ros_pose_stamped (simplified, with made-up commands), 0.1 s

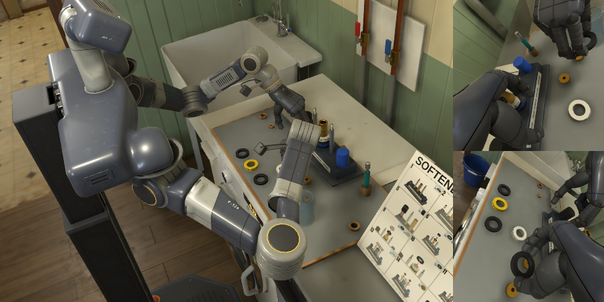R 441 -109 973, 0 0 -100, 27 96 0, 40, tips 15 16 124, 24 71 125, 6 72 125, -10 41 62, -21 39 56. L 519 34 993, 0 0 -100, -55 84 0, 51, tips 15 -14 125, 23 -80 126, 6 -80 125, -10 -40 66, -21 -39 59. Base. Camera 44 -940 1839, 20 74 -64, 92 -37 -15
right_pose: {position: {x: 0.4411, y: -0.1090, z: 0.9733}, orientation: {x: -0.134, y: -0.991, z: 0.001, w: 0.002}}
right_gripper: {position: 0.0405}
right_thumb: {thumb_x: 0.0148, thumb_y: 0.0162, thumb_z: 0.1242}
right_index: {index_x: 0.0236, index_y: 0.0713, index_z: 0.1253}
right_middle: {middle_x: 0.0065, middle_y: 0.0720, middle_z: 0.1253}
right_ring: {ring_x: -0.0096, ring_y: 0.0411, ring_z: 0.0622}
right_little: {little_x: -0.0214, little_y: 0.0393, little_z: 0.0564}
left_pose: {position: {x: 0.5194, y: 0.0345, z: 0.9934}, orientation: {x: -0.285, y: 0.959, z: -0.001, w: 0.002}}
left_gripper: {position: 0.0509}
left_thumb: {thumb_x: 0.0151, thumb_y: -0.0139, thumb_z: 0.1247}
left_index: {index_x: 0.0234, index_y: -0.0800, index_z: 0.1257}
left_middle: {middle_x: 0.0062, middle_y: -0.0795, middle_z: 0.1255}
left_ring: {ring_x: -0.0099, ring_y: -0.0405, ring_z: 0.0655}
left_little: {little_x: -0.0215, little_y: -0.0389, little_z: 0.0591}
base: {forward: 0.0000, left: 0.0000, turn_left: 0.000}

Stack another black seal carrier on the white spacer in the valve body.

right_pose: {position: {x: 0.4834, y: -0.0818, z: 0.9884}, orientation: {x: -0.210, y: -0.978, z: 0.000, w: -0.002}}
right_gripper: {position: 0.0256}
right_thumb: {thumb_x: 0.0150, thumb_y: 0.0214, thumb_z: 0.1237}
right_index: {index_x: 0.0232, index_y: 0.0695, index_z: 0.1248}
right_middle: {middle_x: 0.0065, middle_y: 0.0702, middle_z: 0.1247}
right_ring: {ring_x: -0.0097, ring_y: 0.0412, ring_z: 0.0622}
right_little: {little_x: -0.0211, little_y: 0.0392, little_z: 0.0563}
left_pose: {position: {x: 0.4796, y: 0.0470, z: 0.9666}, orientation: {x: -0.223, y: 0.975, z: 0.000, w: -0.001}}
left_gripper: {position: 0.0508}
left_thumb: {thumb_x: 0.0152, thumb_y: -0.0134, thumb_z: 0.1247}
left_index: {index_x: 0.0239, index_y: -0.0795, index_z: 0.1257}
left_middle: {middle_x: 0.0062, middle_y: -0.0791, middle_z: 0.1255}
left_ring: {ring_x: -0.0099, ring_y: -0.0403, ring_z: 0.0656}
left_little: {little_x: -0.0212, little_y: -0.0389, little_z: 0.0591}
